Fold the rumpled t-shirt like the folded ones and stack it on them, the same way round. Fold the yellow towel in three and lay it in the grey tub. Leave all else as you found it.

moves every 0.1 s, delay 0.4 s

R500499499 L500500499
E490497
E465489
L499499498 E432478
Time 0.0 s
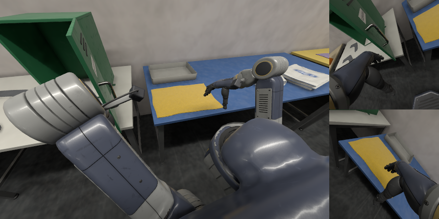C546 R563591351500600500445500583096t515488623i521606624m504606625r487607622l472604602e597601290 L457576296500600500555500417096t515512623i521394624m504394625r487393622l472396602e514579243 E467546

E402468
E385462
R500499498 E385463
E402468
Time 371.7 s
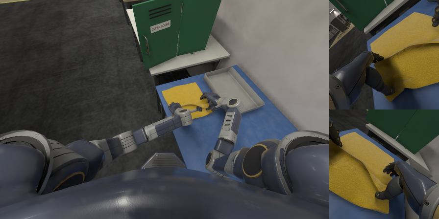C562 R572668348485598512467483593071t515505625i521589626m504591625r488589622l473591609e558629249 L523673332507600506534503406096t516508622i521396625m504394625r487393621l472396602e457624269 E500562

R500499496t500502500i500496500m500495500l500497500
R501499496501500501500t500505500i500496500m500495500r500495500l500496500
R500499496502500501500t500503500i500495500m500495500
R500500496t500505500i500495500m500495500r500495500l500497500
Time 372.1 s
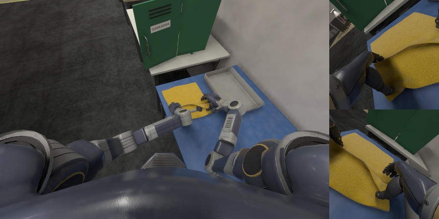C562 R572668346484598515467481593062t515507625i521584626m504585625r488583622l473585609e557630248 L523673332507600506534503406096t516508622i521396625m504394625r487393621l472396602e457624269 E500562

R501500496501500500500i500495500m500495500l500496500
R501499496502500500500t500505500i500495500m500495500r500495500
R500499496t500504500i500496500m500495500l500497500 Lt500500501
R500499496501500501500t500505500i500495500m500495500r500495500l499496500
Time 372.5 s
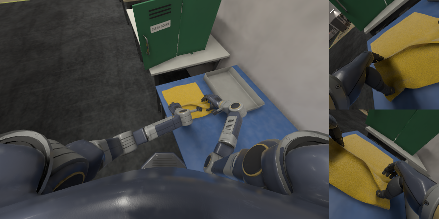C562 R573668345483597516467479592051t515512625i521578626m504579625r488578622l473581609e556630247 L523673332507600506534503406096t516508622i521396625m504394625r487393621l472396602e457624269 E500562

R500499496501500501500t500505500i500496500m500495500
R501500496502500501500t500505500i500495500m500495500r500495500l500496500
R501500496t500506500i500496500m500496500l500496500
R500499496501500500500t500506500i500495500m500495500r500495500l500495500
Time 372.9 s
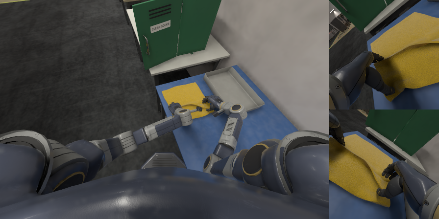C562 R573668344482597519468476592040t515517625i521572626m504572625r488572622l472576609e556630245 L523673332507600506534503406096t516508623i521396625m504394625r487393621l472396602e457624269 E500562

R500499496501500500500t500506500l500496500
R500500496502500500500t500504499m500499500r500495500l500494500 Lt500500499
R500499496t500510498i500494499m500497499
R501499496501500501500t500503500i500499500m500499500
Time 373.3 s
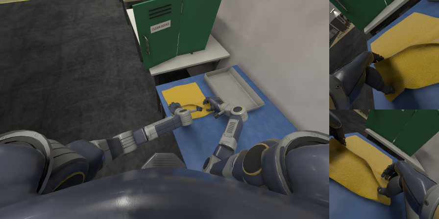C562 R574668342482596521468474591028t515524625i521567626m504567625r488567622l472571609e555630244 L523673332507600506534503406096t516508623i521396625m504394625r487393621l472396602e457624269 E500562

R501501497t500507498i500496499m500497499
R499505498499500500500t500498500i500499500m500499500l500499500
R499506499499500499500t500502500i500498500
R499506500499499499500t501508498i500495499m500498500
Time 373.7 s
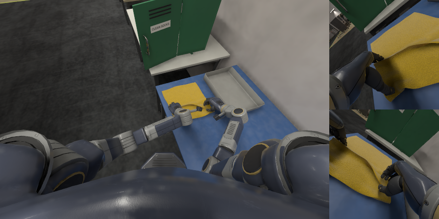C562 R574668341481596522468472591017t515531624i521562625m504564625r488563622l472566610e554630243 L523673332507600506534503406096t516508622i521396625m504394625r487393621l472396602e457624269 E500562

R499506500498500499500t500499501i500501500m500499500
R499506500498500499500t500501500i500499500r500494500l500494500
R499506499t499496502i500503501r500499500l500498500
R499506499499500500500t499498501l500501500
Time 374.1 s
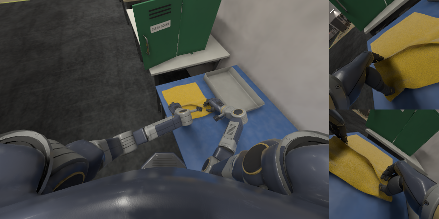C562 R574671341481596521467474591013t516534623i521560625m504563625r488563622l472565609e554630243 L523673332507600506534503406096t516508622i521396625m504394625r487393621l472396602e457624269 E500562

R499505499498500500500t499497501
R499504499t499496501m500500501r500502500
Rt499495501
Rt499494501m500499501
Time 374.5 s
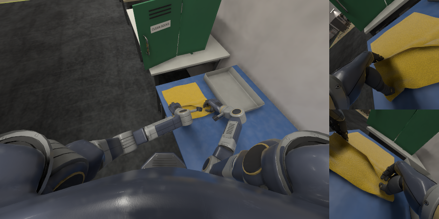C562 R574673341482597519467476591012t516535624i521561625m504562625r488561622l472563610e555630244 L523673332507600506534503406096t516508622i521396625m504394625r487393621l472396602e457624270 E500562

Rt498494501i501502500
Rt498494501r499501500
Rt498493501
Rt498493502 Lt499499501
Rm500501500
Rt498493502i499500500 Lt499499500
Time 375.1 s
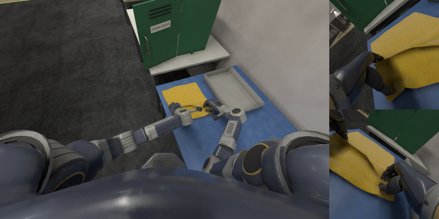C562 R574673341482597518467477592013t516534624i521562625m504561626r488562621l472565610e555630245 L523673332507600506534503406096t516508622i521396625m504394625r487393621l472396602e457624270 E500562

Ri499499500
Rt498492501
Rr501500501
Rt497491501
hold
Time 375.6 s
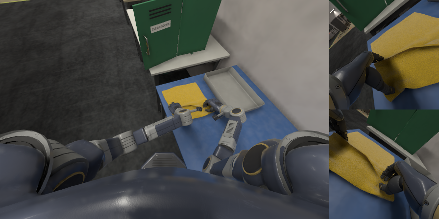C562 R574673341482597518467477592013t516534624i521562625m504561625r487563621l472565610e555630245 L523673332507600506534503406096t516508622i521396625m504394625r487393621l472396602e457624270 E500562

Rt497491502
Ri501500500
Rt497491502m499502500
hold
Rt497490502r499500499 Lt498499500
Rm500501501
Ri499500501
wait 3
Rt498489502
Rm501501501r501500501
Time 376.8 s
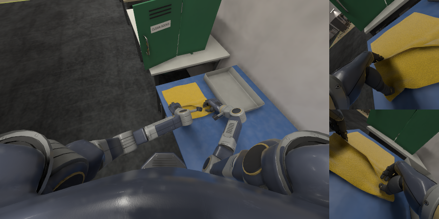C562 R574673342482597518467477592014t515533624i521561626m504562625r487562621l472565610e555630245 L523673332507600506534503406096t515508622i521396625m504394625r487393621l472396602e458624270 E500562

Rt498489501i500501499
Lt499500500
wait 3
Rt500502500i500498500m500498500r500495500l500494500
Rt501510497i500495498m500496498
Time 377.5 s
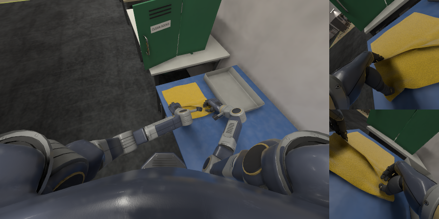C562 R574673342482597518467477592015t515532624i521562625m505562626r488562622l472565610e555630244 L523673332507600506534503406096t515508622i521396625m504394625r487393621l472396602e457624270 E500562

Rt501516495i500492498m500495498 Lt500499501
Rt501511496i500494498r500497499
Rt500504499i500498500m500498500l500499500
Rt500500501i500499500
Rt500498501i500500501m500499500r500498500l500499500
Rt499497501r500497500l500498500
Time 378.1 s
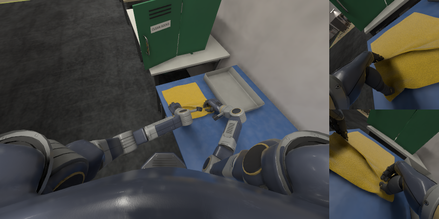C562 R574673341482597518467477592002t516541621i521558624m505559624r488558622l472559610e555630244 L523673332507600506534503406096t515508623i521396625m504394625r487393621l472396602e457624270 E500562

hold
Rt499497501i500501500
Rt499497501
Rt499497501
Rt499497501
hold
Rt499497501
hold
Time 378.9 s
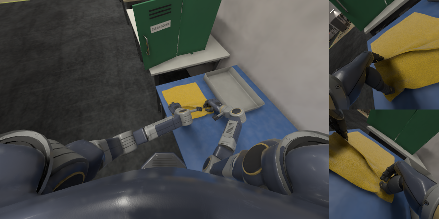C562 R574673341482597518467477591006t516538623i521558625m504558624r488555622l472556610e555630244 L523673332507600506534503406096t515508623i521396625m504394625r487393621l472396602e457624270 E500562

Rt499496501
Rm500500501
R499503499499500499500i500502501
R498504500497500499500t499495501i500503500m500502500r500503500l500504500
R498504501496500499500t499491501i500507500m499507500r500510500l499509500
R498505502496500499500t499490501i500508500m499509500r500509500l499510500
R498505503496500499500t499489501i500508501m500509501r500512500l500508500
R497504502496500499500t499486502i500509501m500510502r500512500l501508500
R497505502497500499500t499483502i500510501m500512502r499514500l501508500
R497505502497500499500t499482501i500510500m500512501r499512500
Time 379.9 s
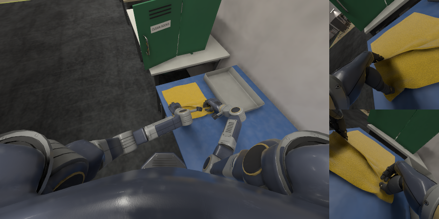C562 R574673342484598515467480592011t516535623i521562624m504561624r488560621l472562610e556630246 L523673332507600506534503406096t516508623i521396625m504394625r487393621l472396602e457624270 E500562

R498505501497500499500t499480501i500509500m500512501r499510500l500506500
R498505501t499479501i500508500m500510501r500507500
R498505500498499500500t499478501i501508500m500510501r500502500l500506500
R498505500497500500500t499479500m500505500r500498501
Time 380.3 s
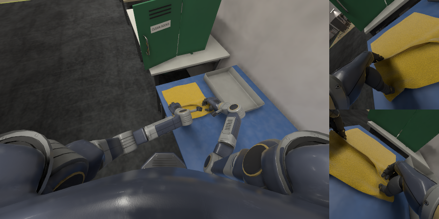C562 R574673344486598511467485593027t516529623i521572625m504571625r488574621l473573610e557630248 L523673332507600506534503406096t516508623i521396625m504394625r487393621l472396602e457624270 E500562

R498506500t499479500i500503500m500500499r500500501l500505499
R498506500499500500500t499482499i500499500m500497500
R498506500499499499500t498483499i499500500m499500500r500504500l500505500
R498506500t499500500i500497500m500499500r500497500l500498500
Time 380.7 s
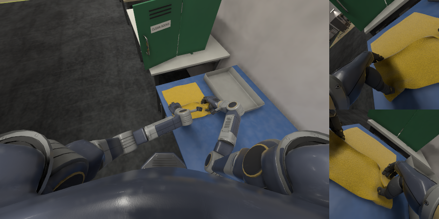C562 R573673346487599508467488594054t516514624i521583625m504584626r487581621l473580610e558629250 L523673332507600506534503406096t516508623i521396625m504394625r487393621l472396602e458624270 E500562

R498506500499500500500
R498506500t499506501i500500501m500501500r500499500l500499500 Lt501500500
R497505501t499503501i500506500m500506500r500508500l499508500
R497505502500500500500t499502501i500508500m500507500r500510500l500510499
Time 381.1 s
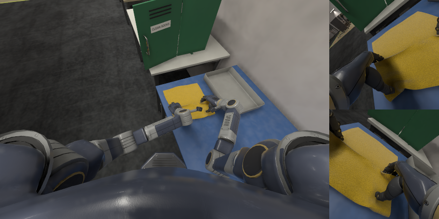C562 R573673347488599506466490594066t516502624i521583625m504582625r487583622l473585609e559629251 L523673332507600506534503406096t516508623i521396625m504394625r487393621l472396602e458624270 E500562

R497505502t499500501i500509500m500508500r500511500l500509498
R497505502
R498505502t499500501i500506500m500506500r500506500l500505498
R498505501
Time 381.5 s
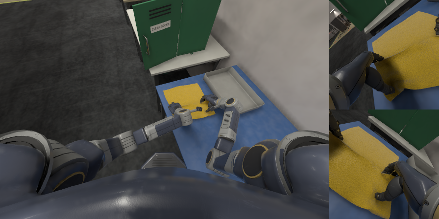C562 R572673348488599503467493594071t516501624i521586626m504587625r487586622l472588609e560629253 L523673332507600506534503406096t516508623i521396625m504394625r487393621l472396602e457624270 E500562

R498505501500500501500t499501501i500505500m500505500r500505500l500505498
R498505502
R498505502501499500500t499499501i500505500m500505500r500505500l499504498
R497504501t498501501
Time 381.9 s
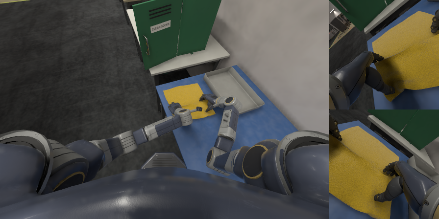C562 R572673349489599503467493594083t516496624i521594626m504594625r487594622l473595607e560629253 L523673332507600506534503406096t516508623i521396625m504394625r487393621l472396602e457624270 E500562

R497504501t498499500i500504499m500506500r501505499l500504498
R498504502501500501500t498500500l500503499
R498504502t498498499i500505499m500505500r500506500l500503498
R498504501501500500500r500504500
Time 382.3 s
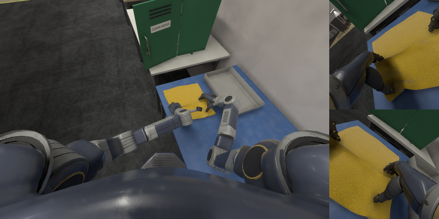C562 R571673350489599502466495594092t516492624i521599626m504598625r487599622l472599605e561629255 L523673332507600506534503406096t516508623i521396625m504394625r487393621l472396602e457624270 E500562

R499503501
R499503500
Rt498504501
hold
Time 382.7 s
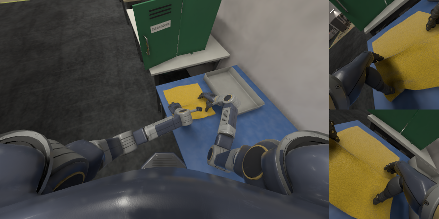C562 R571674352489599501467495594096t515487623i521604625m504604625r488605622l472602604e561628256 L523673332507600506534503406096t516508623i521396625m504394625r487393621l472396602e457624270 E500562

Rt498506501
hold
Rt498507502
hold
Rt499506501
hold
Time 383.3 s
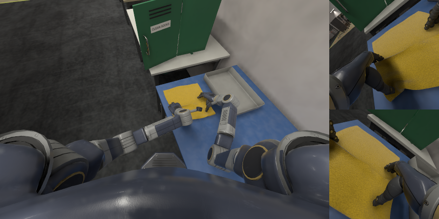C562 R571674352489599501467495594096t515487622i521606624m504605625r488606621l473601604e561628256 L523673332507600506534503406096t516508623i521396625m504394625r487393621l472396602e457624270 E500562

hold
hold
hold
hold
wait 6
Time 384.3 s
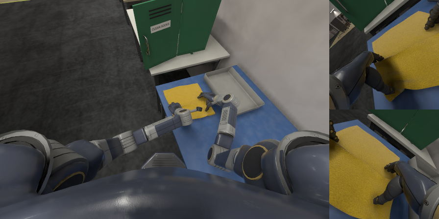C562 R571674352489599501467495594096t515489622i521606624m504605625r488606621l472601604e561628256 L523673332507600506534503406096t516508623i521396625m504394625r487393621l472396602e457624270 E500562

hold
hold
hold
hold
hold
hold
hold
Lt500499500
hold
hold
hold
hold
hold
Rt500504501
hold
hold
hold
hold
hold
hold
hold
hold
Rt499504501
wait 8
R499500499i500499500r500499500 L500498500t500499500i500499500m500501500r500501500
R499497499t499505501m500499500l500501500 L499495501t500497501i500501500m500502500r500502500l500501500
R499495499 L499493502
R499493500t500506501i500498501m500497500r500498500l500499500 L499492502t499497501i500502501m500503500r500503500l500502501
R497491505t500504501r500498500 L497490506t499501501
R494489512t500502502i500496501m500496500r500496500l500498501e508497509 L495489511t499501501i500503501m500503500r500503500l499500500
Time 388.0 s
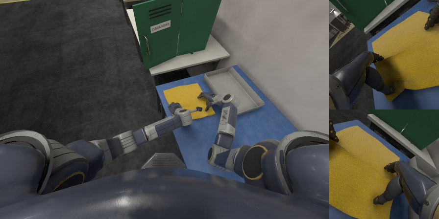C562 R571673352489599501466495594096t515490623i521604624m504605625r488605621l472603603e561628256 L523672332507600506534503406096t516508623i521396625m504395625r487395621l472397603e457624270 E500562

R493489515t500499501m500498500l500497502 L494489513
R495490515t500502500i500497500m500496500r500496500l500496502 L494490515t500496500i500504500m500504500r500505500l500501501
R496492516500501499500t501502500i499500500m501500500r500496500l500497502 L493492518500501501500i500504500m500505500e499494512
R499493518500502498500t501508501i500497501m500498500r500495500l500497501 L492495522500502502500t500496501i500501500m500501500r500505500l500502501
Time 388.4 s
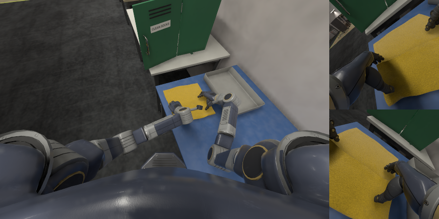C562 R569670355489599502466494594092t514495624i521602625m504602625r488603621l472601603e562628257 L522668335507600506534504406094t515507624i521398625m504398625r487398621l472401605e457623271 E500562

R500495518501502497500t500503500i500496500m500495500r500495500l500499501 L492496524500503502500t500498500i500501500m500503500r500504500
R500495518501503497500i500492500m500491500r500495500l500496502 L491496524499503502500t500496500i500503500m500505500r500506500l500502501
R500495518501503497500t500500499i500492499m500495500r500495500l500495502 L491496524499502502500t500498499i500509499r500506500l500504502
R499495519501502497500t500502499m500495500r500495500l500493503 L491497524500502502500t500497499i500506499m500505500r500506500l500504502
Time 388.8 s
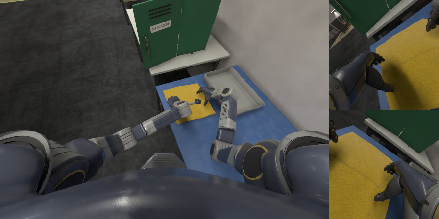C562 R568666362490599502468495595087t515498625i521600626m504600625r488597621l472598606e565626264 L519665344505600506532504405086t515503625i521403626m504402625r487403621l472403606e457621275 E500562

R497498519t500503500i500497500m500495500r500495500l500497501 L492499522t500496500m500505500r500505500l500504502
R494502520t500505500i500495500r500495500l500495501 L493502521t500494500i500506500m500505500r500505500l500504501
R493503520t500505500i500495500m500495500r500495500 L493503520t500494500m500505500l500505501
R493503520m500495500r500495500l500497500 L493503520t500495500i500506500m500505500r500505500l500506500
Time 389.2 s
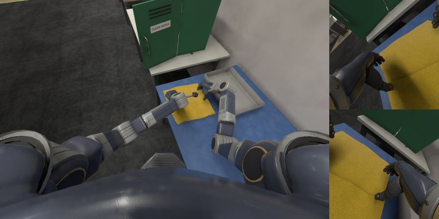C562 R569665371495600503471496596075t515501624i521590625m504592625r488591621l472592608e566623270 L516664355502600504528504404076t515500624i521410625m504407625r487410621l472407608e457618280 E500562

R493503520t500504500i500496500m500495500r500496500l499501499 L493503520t500495500i500504500m500505500l500504500
R493502520t500505500i500495500m500495500r500495500l499502498 L493503520t500495500i500505500m500505500r500505500l500505500
R493502520m500496500 L493504520t500495500m500505500l500503500
R493502519t500505500m500497500 L494503519t500498500i500501500m499500500
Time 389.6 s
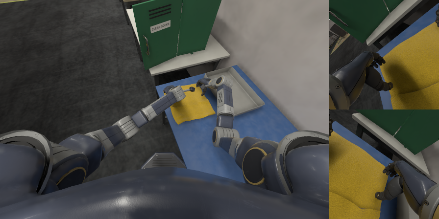C562 R566666380495600503471496596064t515506624i521585625m504586625r488585621l474583611e567619278 L513666364502600504528504404063t515493624i521416625m504414625r487415621l472414609e458615285 E500562

R496501511t500502500m500499500l499498499 L496501511t500491500i500504500m500502500
Rt500507500i500496500m500498500l500497500 Lt500497500i500501500m500501500
Rt500502500i500499500m500499500 Lt500490499i500506500m500504500
Rt500508499i500496499m500497499 Lt500503500i500499500m500501500
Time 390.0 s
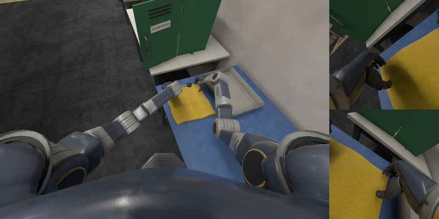C562 R563668388495600503471496596055t515511624i521580625m504581625r488580621l473584609e567613287 L510667373502600504528504404054t515488624i521420625m504419625r487420621l472418609e460611289 E500562

Rt500499500i500502500m500501500
Ri500502500m500501500
R499501499 L499501499t500502500
R499504499499500499500 L499504499
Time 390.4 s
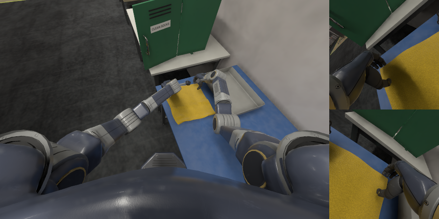C562 R563668390495600503471495596048t515516624i521578625m504579625r488580621l473582609e567613287 L510668375502600505528504404044t515481624i521424625m504421625r487420621l472418609e460611290 E500562

R499506499 L499507499499500500500
R499506500499501500500 L499508500
R499507500499501500500 L499507500499500499500
R499506500499500499500 L498507499
